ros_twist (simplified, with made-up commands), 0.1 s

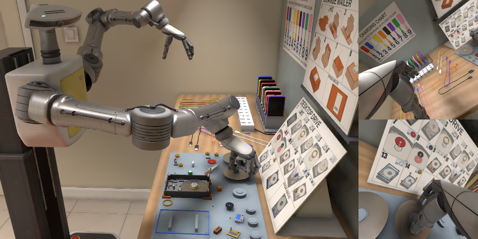R 723 -90 29, 3 -1 -100, 90 -44 3, 19, tips 16 28 122, 17 78 124, 7 47 80, -11 43 71. L 452 418 335, 0 0 -100, -100 0 0, 104, tips 9 10 133, 25 -112 135, 6 -113 135, -11 -113 131. Base. Camera 605 -1133 662, -9 92 -38, 100 9 -2

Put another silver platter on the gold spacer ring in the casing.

right_twist: {linear: {x: 0.000, y: 0.000, z: 0.000}, angular: {x: -0.15, y: -0.36, z: 0.00}}
right_gripper: {position: 0.017}
right_thumb: {thumb_x: 0.000, thumb_y: 0.000, thumb_z: 0.000}
right_index: {index_x: 0.004, index_y: -0.020, index_z: -0.004}
right_middle: {middle_x: 0.000, middle_y: 0.000, middle_z: 0.000}
right_ring: {ring_x: 0.000, ring_y: 0.000, ring_z: 0.000}
left_twist: {linear: {x: 0.000, y: 0.000, z: 0.000}, angular: {x: 0.00, y: 0.00, z: 0.00}}
left_gripper: {position: 0.104}
left_thumb: {thumb_x: 0.000, thumb_y: 0.000, thumb_z: 0.000}
left_index: {index_x: 0.000, index_y: 0.000, index_z: 0.000}
left_middle: {middle_x: 0.000, middle_y: 0.000, middle_z: 0.000}
left_ring: {ring_x: 0.000, ring_y: 0.000, ring_z: 0.000}
cmd_vel: {linear: {x: 0.000, y: 0.000}, angular: {z: 0.00}}
